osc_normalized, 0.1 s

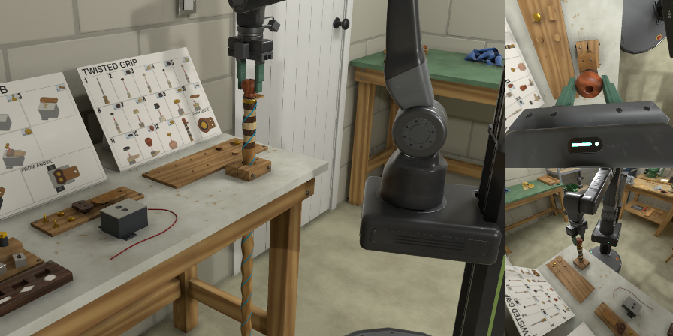R 483 -105 242, -1 0 -100, -90 44 1, 44. Base. Camera 169 1306 600, 20 -91 -37, -98 -22 2

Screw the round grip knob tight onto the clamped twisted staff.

[0.000, 0.000, 0.000, 0.000, 0.000, 0.000, -0.07, 0.000, 0.000, 0.000]
